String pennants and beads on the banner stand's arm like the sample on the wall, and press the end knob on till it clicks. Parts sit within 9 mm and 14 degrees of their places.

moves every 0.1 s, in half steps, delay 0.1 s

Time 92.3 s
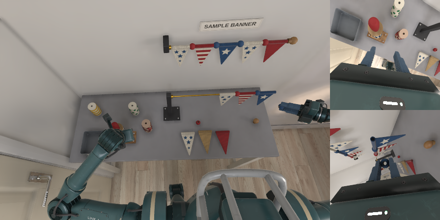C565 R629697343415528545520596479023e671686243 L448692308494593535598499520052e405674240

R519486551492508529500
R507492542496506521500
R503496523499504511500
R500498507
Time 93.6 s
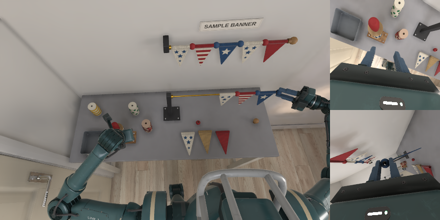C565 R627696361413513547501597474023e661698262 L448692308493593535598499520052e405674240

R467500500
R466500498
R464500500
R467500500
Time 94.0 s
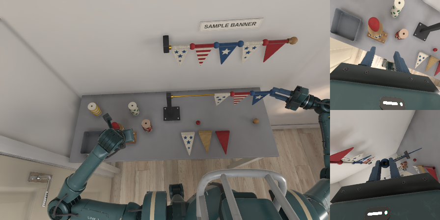C565 R620696361413513547501597474023e661699261 L448692308493593535598499520052e405674240

R474500499
R487500500
hold
R500500500
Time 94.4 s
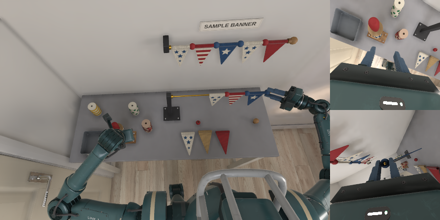C565 R615696361413513547501597474023e661700261 L448692308493593535598499520052e405674240

hold
R500500500500500500540
R500500500500500500540
R500500500500500500540
R500500500500500500540
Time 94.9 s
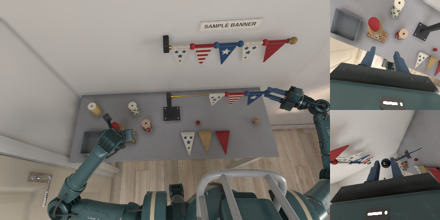C565 R615696361413513547501597474034e661700261 L448692308493593535598499520052e405674240

R500500500500500500540
R500500500500500500533
hold
hold
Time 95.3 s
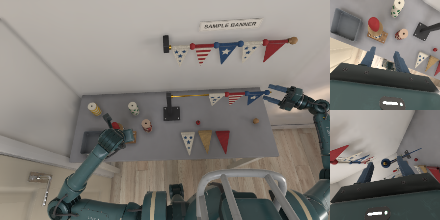C565 R615696361413513547501597474070e661700261 L448692308493593535598499520052e405674240

hold
hold
hold
R499500496
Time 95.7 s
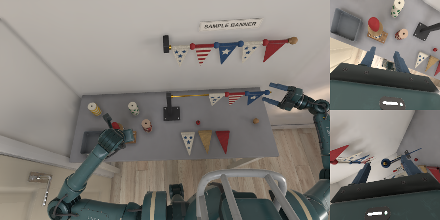C565 R615696361413513547501597474085e661700261 L448692308493593535598499520052e405674240

R500502490500500497500
R499502476501498494500
R498504461503496490500
R485508448502492483500
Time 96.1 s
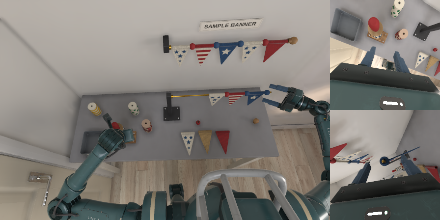C565 R615696357413516546504597475085e664698256 L448692308493593535598499520052e405674240

R471510439503490478500
R453514438505488471500
R437518440506486468500
R429522446506486468500
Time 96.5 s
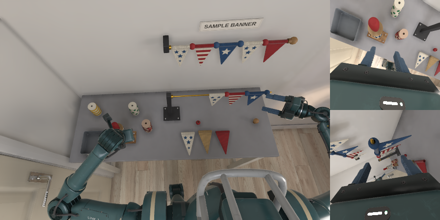C565 R609699346413528541521595478085e668693250 L448692308493593535598499520052e405674240

R426524453506486465500
R423522458506486465500
R420522461507486467500
R418524465506486468500
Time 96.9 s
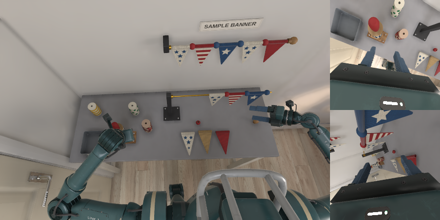C565 R593704335419548535547587486085e669688249 L448692308493593535598499520052e405674240

R417526468504486466500
R418526472506488465500
R418526475507488467500
R416528476507486467500
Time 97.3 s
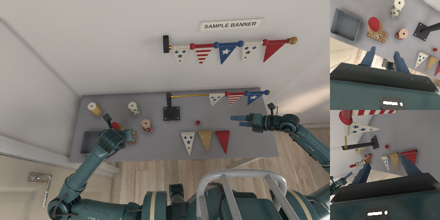C565 R572710327433568530571571498085e662694264 L448692308493593535598499520052e405674240

R417530478506486465500
R417532480506486465500
R415534482507486467500
R417536483507488467500
